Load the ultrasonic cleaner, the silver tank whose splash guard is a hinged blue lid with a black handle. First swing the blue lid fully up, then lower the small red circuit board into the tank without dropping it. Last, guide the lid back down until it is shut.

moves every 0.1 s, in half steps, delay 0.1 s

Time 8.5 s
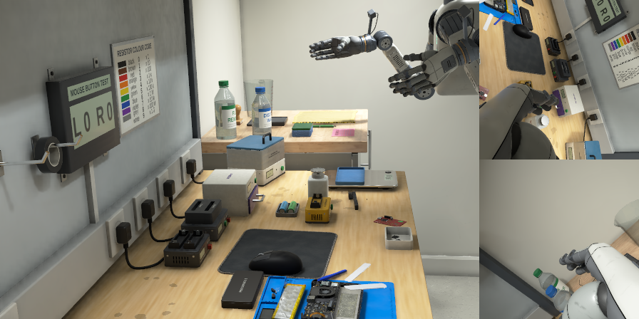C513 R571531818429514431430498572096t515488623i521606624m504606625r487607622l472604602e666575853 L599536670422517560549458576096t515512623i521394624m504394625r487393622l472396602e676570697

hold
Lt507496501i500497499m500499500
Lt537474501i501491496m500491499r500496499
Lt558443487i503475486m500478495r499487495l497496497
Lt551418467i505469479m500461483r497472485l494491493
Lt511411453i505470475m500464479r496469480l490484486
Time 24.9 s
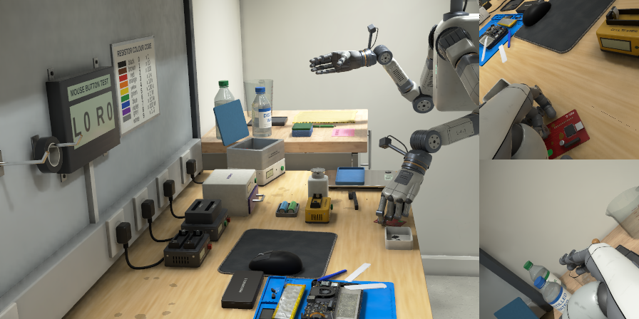C513 R571544818429514431430498572096t515488623i521606624m504606625r487607622l472604602e666588853 L584627630490599510566499575034t515487610i516420611m506457574r490460566l478461559e664567676

L502510501t501495497i501504497
hold
hold
Lt501496499i500503499
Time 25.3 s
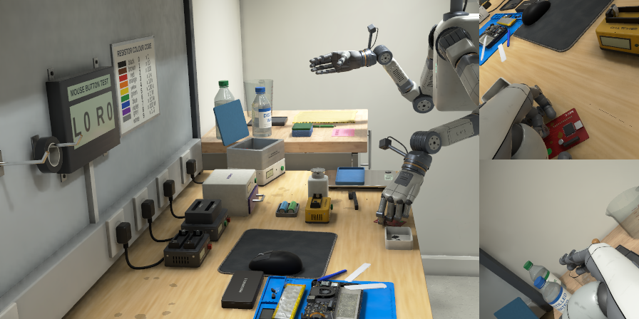C513 R571544818429514431430498572096t515488623i521606624m504606625r487607622l472604602e666588853 L584628630490599510566499575028t516483607i516424608m506457574r490460566l478461559e663568677

Lt501495500i500505500
hold
Lt500499500i500501500
Lt500499499i501502499m500500499r500500499
Lt500496498i501505498m500500497r500500497l501500497
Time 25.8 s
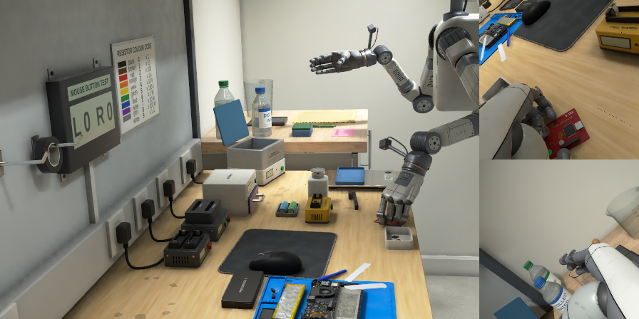C513 R571544818429514431430498572096t515488623i521606624m504606625r487607622l472604602e666588853 L585628630490599510566499576024t516481607i516426608m506457574r490460566l478461559e663568677

Lt500496499
Lm500500497r500500497
Lm500500497r500500497l501499498
Lm500500497l501499498
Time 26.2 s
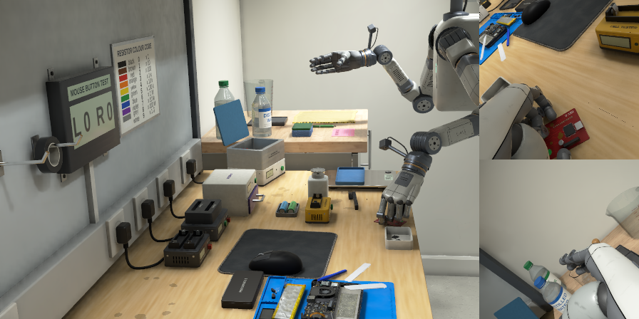C513 R571544818429514431430498572096t515488623i521606624m504606625r487607622l472604602e666588853 L585628630490599510566499576025t517481607i517426607m506457571r490460562l479461557e663568677

Lm500500497r500500497l500500498
Lm500500497r500500497l500500498
hold
Lm500500497r500499497l500499498
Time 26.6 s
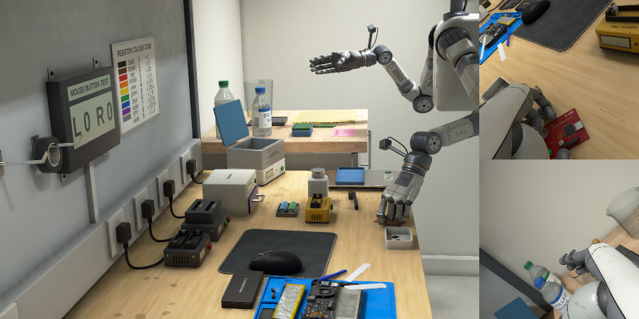C513 R571544818429514431430498572096t515488623i521606624m504606625r487607622l472604602e666588853 L585628630490599510566499576025t517481607i517426607m506457567r490460560l479460554e663568677

L500496500
L500490500
L498482499m500499498r499499499l500499499
L500480500
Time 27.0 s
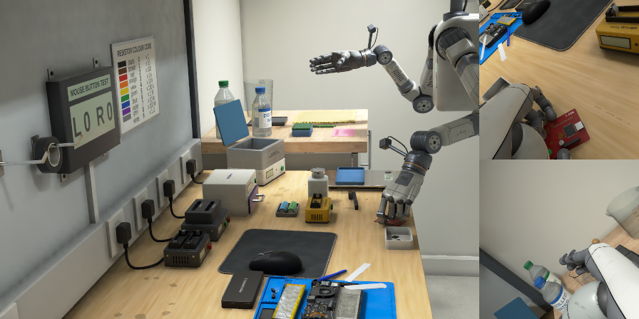C513 R571544818429514431430498572096t515488623i521606624m504606625r487607622l472604602e666588853 L585627630490599510566499576025t517481607i517426607m506457564r490459557l478459552e664567676

L500480500
L500478500m500499499r500498499l500500499
L500476500
L500472500
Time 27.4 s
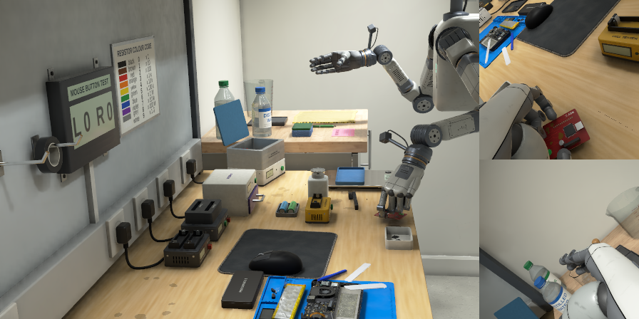C513 R571544818429514431430498572096t515488623i521606624m504606625r487607622l472604602e666588853 L585622630490599510565499576025t517481607i517426607m506455562r490457556l478458551e665566676

L500478500
hold
hold
hold
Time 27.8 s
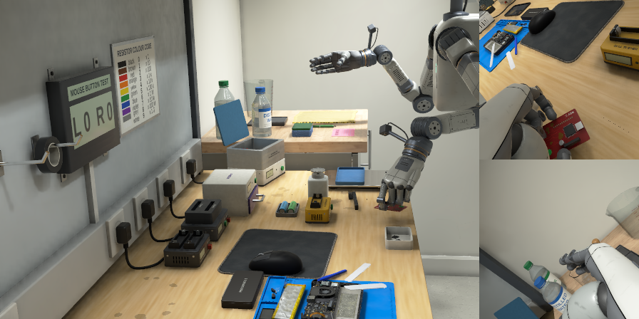C513 R571544818429514431430498572096t515488623i521606624m504606625r487607622l472604602e666588853 L585619630490599510566499576026t517481607i517426607m506455562r490457556l478458551e666565675

L498480506497500501500
L493458512496502505500
L487434521493504508500
L484418530490504509500
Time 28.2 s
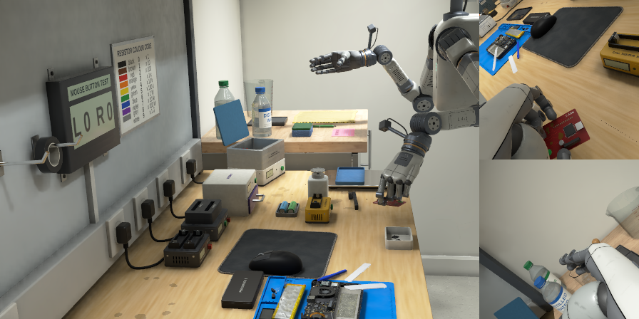C513 R571544818429514431430498572096t515488623i521606624m504606625r487607622l472604602e666588853 L584614632488599509566501575026t517481607i517426607m506455562r490457556l478458551e667565675

L473414545489506511500
L465424557489506511500e501492496
L455444570489506511500
L447462580489506513500
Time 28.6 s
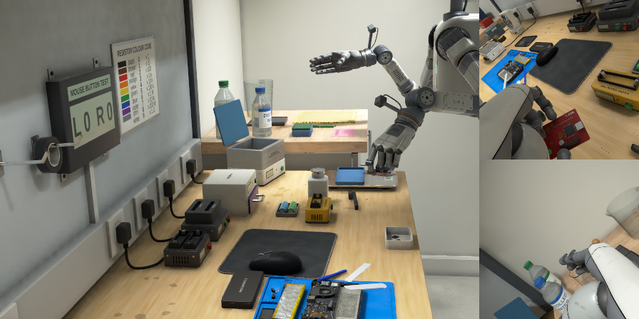C513 R571544818429514431430498572096t515488623i521606624m504606625r487607622l472604602e666587853 L578597640481598501568512572026t517481607i517426607m506455562r490457556l478458551e669563675

L443478585489506511500
L441486589489506511500
L441490589489506511500
L441490589491506512500
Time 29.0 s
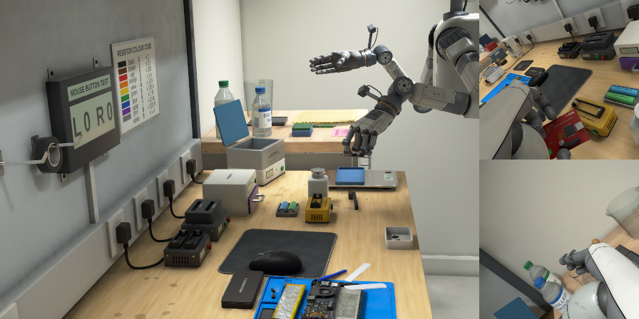C513 R571544818429514431430498572096t515488623i521606624m504606625r487607622l472604602e666587853 L565591658473596494570524567026t517481607i517426607m506455562r490457556l478458551e663565675

L441488589491506512500e441500498
L442488587491506512500
L442490587489506511500
L441490589493508508500
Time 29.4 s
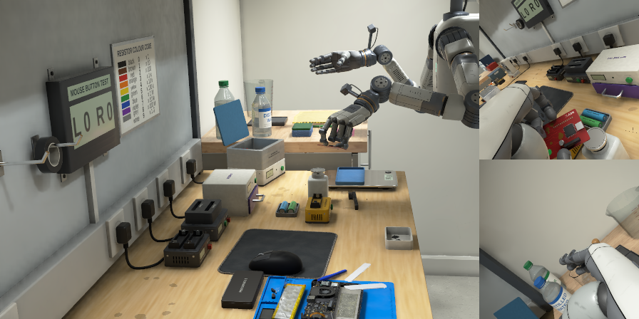C513 R571544818429514431430498572096t515488623i521606624m504606625r487607622l472604602e666588853 L551588679464592487570536561026t517481607i517426607m506455562r490457556l478458551e646567676

L439490588500510500500
L437490587506512490500
L437488587510512487500
L437486587510512487500
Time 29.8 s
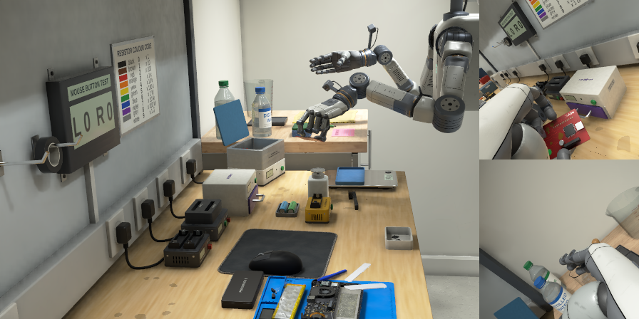C513 R571544818429514431430498572096t515488623i521606624m504606625r487607622l472604602e666588853 L539587696465593488574535557026t517481607i517426607m506455562r490457556l478458551e632570683

L437486587510514487500
L437486587510514487500
L438486585510512487500
L438486585510512487500
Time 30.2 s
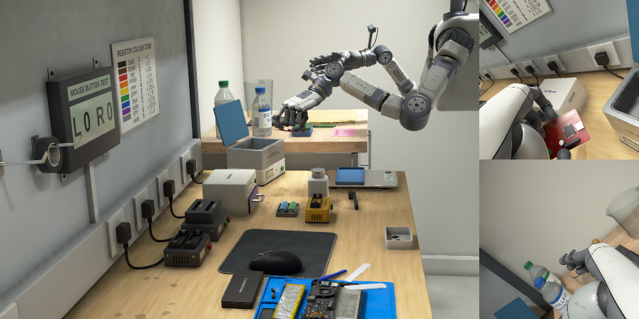C513 R571544818429514431430498572096t515488623i521606624m504606625r487607622l472604602e666588853 L526585715474597498582523552026t517481607i517426607m506455562r490457556l478458551e614570697

L436492586510512487500
L436500584510512487500
L445518575510512487500
L452534563510512487500
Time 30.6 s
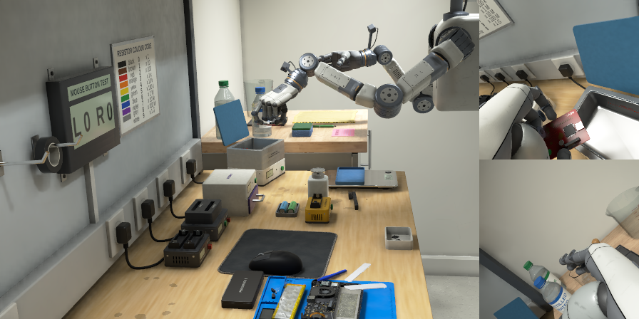C513 R571544818429514431430498572096t515488623i521606624m504606625r487607622l472604602e666588853 L513583734486599506588510546026t517481607i517426607m506455562r490457556l478458551e599563714

L466542542508508490500
L478538528507506494500
L489524513
hold
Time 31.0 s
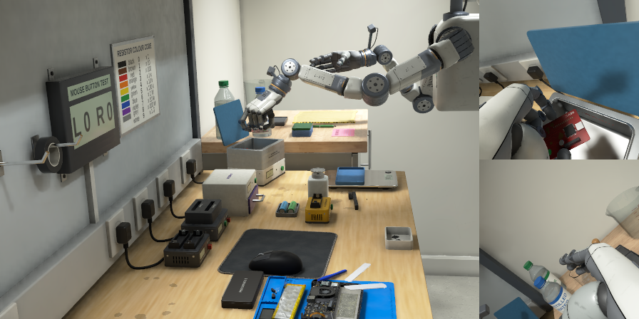C513 R571544818429514431430498572096t515488623i521606624m504606625r487607622l472604602e666588853 L506591745495599513592500540026t517481607i517426607m506455562r490457556l478458551e594556725

hold
hold
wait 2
L499502497
hold
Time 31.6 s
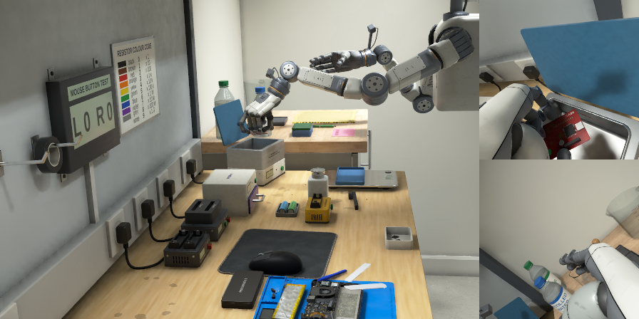C513 R571544818429514431430498572096t515488623i521606624m504606625r487607622l472604602e666588853 L505592745495599513592500539026t517481607i517426607m506455562r490457556l478458551e594556726

hold
hold
L502516501
L501532503
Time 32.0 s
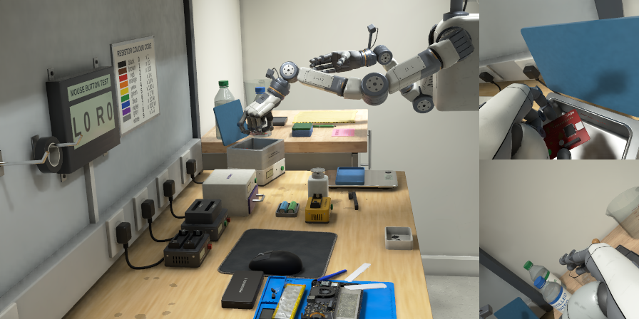C513 R571544818429514431430498572096t515488623i521606624m504606625r487607622l472604602e666588853 L505592745495599513592500539026t517481607i517426607m506455562r490457556l478458551e594556726

L501546503
L501546503
L499548502
L499546502
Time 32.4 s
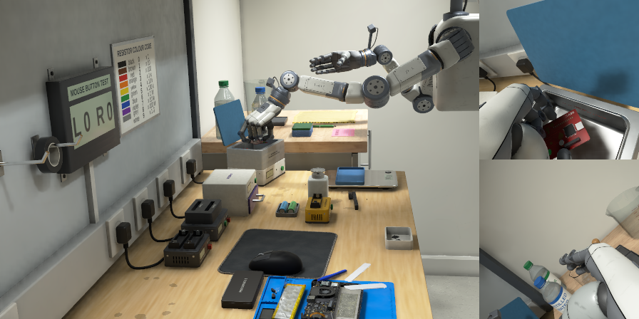C513 R571544818429514431430498572096t515488623i521606624m504606625r487607622l472604602e666588853 L505601745495599513592500539026t517481607i517426607m506455562r490457556l478458551e595559726

L500540500
L500532500
L500526500
L500522500
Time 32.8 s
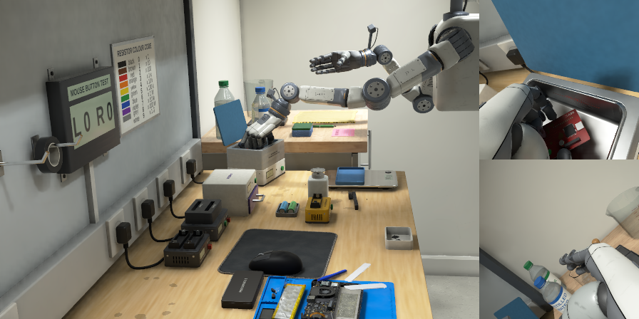C513 R571544818429514431430498572096t515488623i521606624m504606625r487607622l472604602e666588853 L505609745495599513592500539026t517481607i517426607m506455562r490457556l478458551e596561728

L500520500
L500518500
L501512498
hold
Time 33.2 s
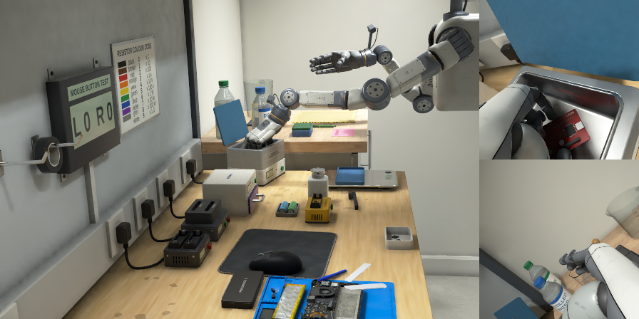C513 R571544818429514431430498572096t515488623i521606624m504606625r487607622l472604602e666588853 L505614745495599513592500539026t517481607i517426607m506455562r490457556l478458551e596561729

hold
Lt500496499i500503500
L500500500t500499500i500501500
Lt500501500i500499500
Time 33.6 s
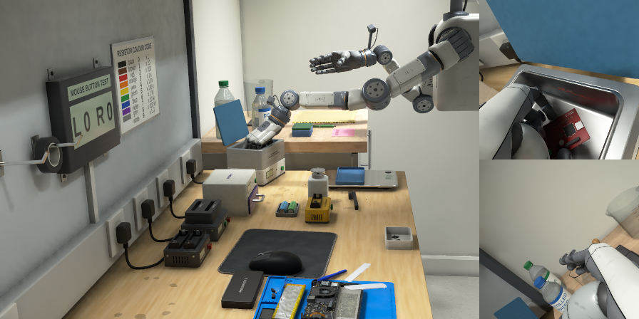C513 R571544818429514431430498572096t515488623i521606624m504606625r487607622l472604602e666588853 L505614745495599513592500540026t517481607i517426607m506455562r490457556l478458551e596561729

Lt499504501i500497500
Lt499504502i500496500
hold
Lt499502501
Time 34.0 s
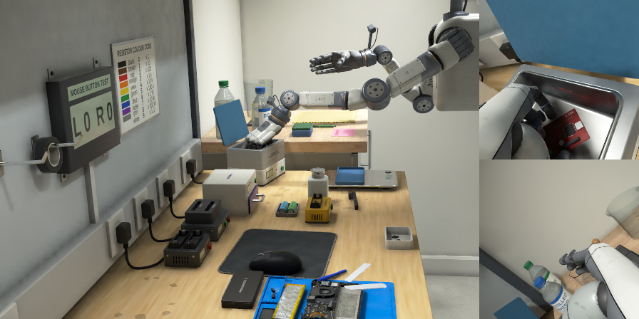C513 R571544818429514431430498572096t515488623i521606624m504606625r487607622l472604602e666588853 L505614745495599513592500539029t517483608i516423608m506455562r490457556l478458551e596561729

hold
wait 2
L501500498t500502501
L501490498
L501478498t499503501
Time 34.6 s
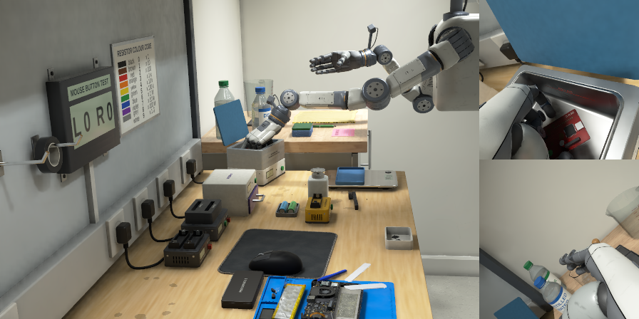C513 R571544818429514431430498572096t515488623i521606624m504606625r487607622l472604602e666588853 L505613745495599513592499540032t517485609i517422608m506455562r490457556l478458551e596561729

L500462500
L501450498
L500438500t500499499m500501503r500501502l500501501
L502428501i499499501m500501506r500503503l501503503
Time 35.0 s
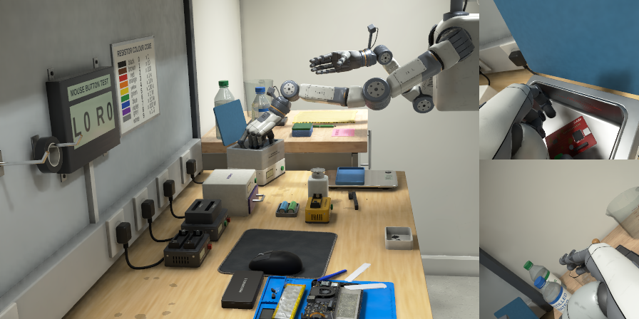C513 R571544818429514431430498572096t515488623i521606624m504606625r487607622l472604602e666588853 L505605745495599513592500540033t516486609i517422608m506455562r490457556l478458551e596561728

L508422497r500502506l501502505
L512422492m500500506e494484478
L512438492t500500499m500500506r500500503e493484480
L510456496r500500502l500500502
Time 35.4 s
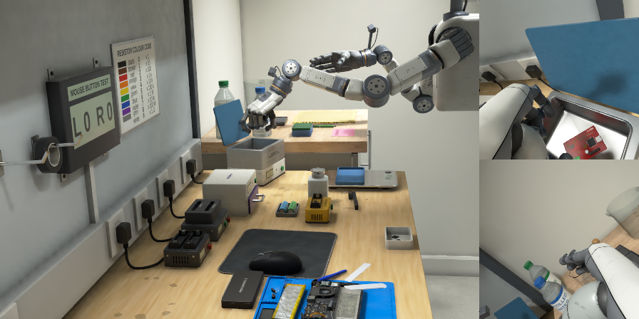C513 R571544818429514431430498572096t515488623i521606624m504606625r487607622l472604602e666588853 L507588744494599513592500540032t516485608i516421609m506456571r490459562l478461556e594557723

L507476498m500500503r500500502
L501492498r500500502l500500502
Lr500500502
Lm500500501r500500502l501500502
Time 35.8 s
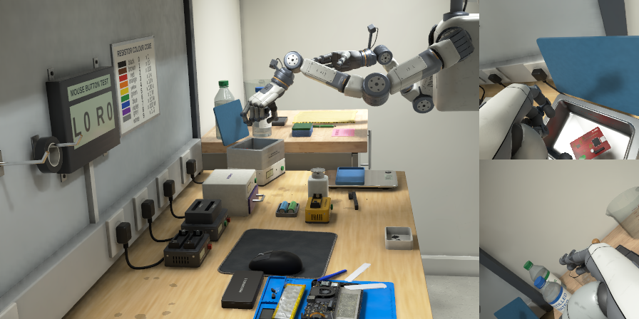C513 R571544818429514431430498572096t515488623i521606624m504606625r487607622l472604602e666588853 L508585743495599513592500540032t516485607i516421609m506456573r490459564l478461558e594556722

hold
hold
Lr500501501
L501500503
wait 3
